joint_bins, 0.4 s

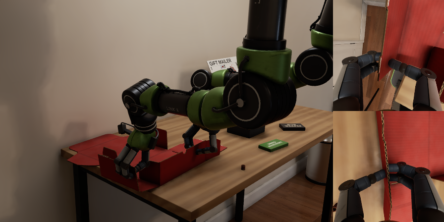R joints -13 4 78 20 -106 1, 449 -55 45, 21 36 -91, 97 8 25, 0, tips 0 -12 126, 12 2 128, -12 1 129. L joints -3 -7 94 19 -74 93, 452 218 53, 14 36 -92, 15 -93 -34, 0, tips 0 8 124, 12 -8 129, -12 -8 128. Torso joints 777. Base. Camera -264 811 501, 67 -69 -27, -72 -70 1

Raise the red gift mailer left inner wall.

128 128 128 128 128 128 0 128 128 128 128 128 128 128 128 128 102 134 121 105 134 158 0 128 126 128 128 129 129 128 129 128 128 128 128 128
